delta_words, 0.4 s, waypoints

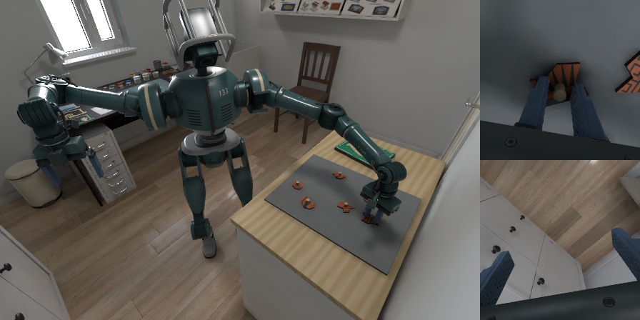R -504 445 524, 0 100 0, 97 0 25, 110. L 440 706 547, 0 100 0, -47 0 88, 25. Base. Camera 732, -3 61 79, 100 5 0

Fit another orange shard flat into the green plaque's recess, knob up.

R right 0 L down 1 tipaway 0 close 25 B500500500
